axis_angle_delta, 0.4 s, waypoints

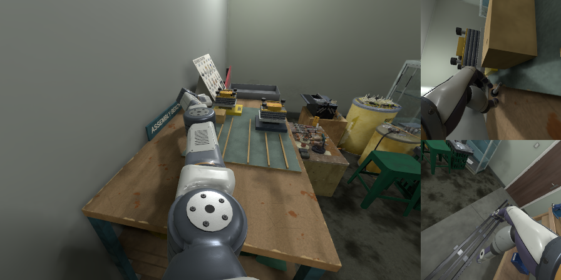R 625 1 117, 0 0 -100, 100 0 0, 96, tips 15 -12 123, 21 106 124, 4 106 125, -13 107 122, -28 104 102. L 139 1035 18, -3 68 -73, -93 -29 -23, 16, tips 14 -25 124, 15 -69 125, 6 -43 74, -10 -41 66, -21 -39 60. Base. Head 83 31. Camera 61 89 396, 10 85 -52, 99 -12 0

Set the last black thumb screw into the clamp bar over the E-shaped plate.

right position: 0.0 0.1 0.0
left position: 0.0 0.0 -0.1; rotation: -0.48 -0.86 0.15 0.1; gripper: 0.8; thumb: 0.1 -0.6 0.0; index: 0.0 0.5 0.0; middle: 0.0 0.0 0.0; little: 0.0 0.0 0.0
base: 0.0 0.0 0.0
